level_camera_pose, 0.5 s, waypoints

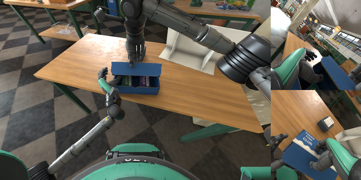R -16 274 358, 0 95 -32, 2 32 95, 44, tips 15 17 124, 21 76 125, 4 77 125, -13 77 122, -28 78 110. L -118 332 353, 27 6 96, 95 13 -28, 65, tips 15 -7 124, 21 -86 125, 4 -87 125, -12 -87 122, -28 -89 109. Base. Head 0 46. Camera 1263, 0 81 58, 100 0 0
R496568340500595468502532595044t500500500i500500500m500500500r500500500l500500500 L470583338527506596595513472065t500500500i500500500m500500500r500500500l500500500 B500500500 E500500

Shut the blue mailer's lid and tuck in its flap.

R496569340500594467502533594044m501500500 L456578338543527586586517452065
